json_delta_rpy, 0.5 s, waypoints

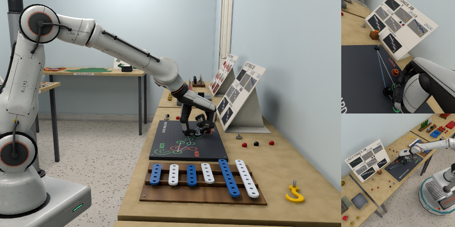R 449 496 11, 4 4 -100, 68 73 6, 6, tips 25 46 154, 25 86 156, 9 62 99, -14 58 88, -31 57 79. Base. Camera 817 -594 372, -40 89 -24, 91 41 1

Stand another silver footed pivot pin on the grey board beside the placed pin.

{"arm": {"position": {"x": 0.5, "y": 0.2, "z": -1.2}, "grip": 0.06, "thumb": {"thumb_x": -0.4, "thumb_y": -1.1, "thumb_z": 0.9}, "index": {"index_x": -0.7, "index_y": 1.3, "index_z": 0.4}, "middle": {"middle_x": -1.0, "middle_y": -0.1, "middle_z": 5.8}, "ring": {"ring_x": 0.1, "ring_y": -1.4, "ring_z": 5.7}, "little": {"little_x": 0.9, "little_y": -0.1, "little_z": 4.0}}, "base": {"forward": -0.1, "left": -0.1, "turn_left": 0.0}}
